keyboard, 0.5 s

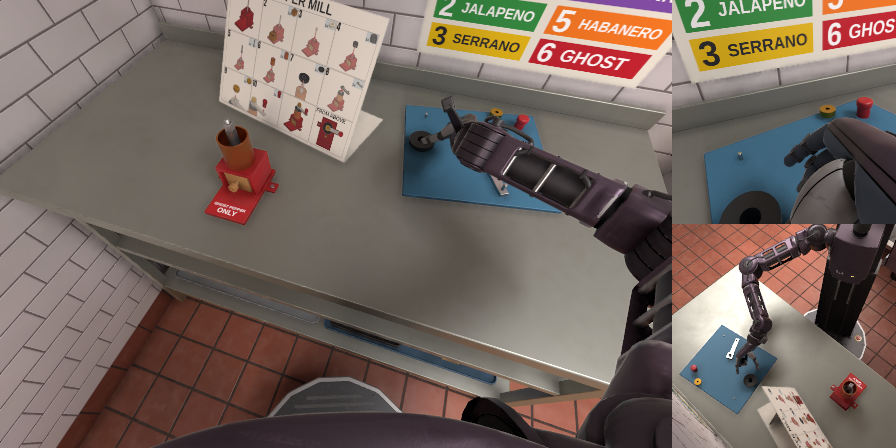R 218 449 523, -44 69 57, 79 0 61, 47, tips 12 -2 104, 13 80 106, 6 36 62, -8 34 55, -18 33 50. Base. Head -2 57. Camera 513, 0 84 54, 100 0 0

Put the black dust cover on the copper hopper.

> a15 f28 w17 x2 thumb 0 1 0 index 0 -1 0 middle 0 0 1
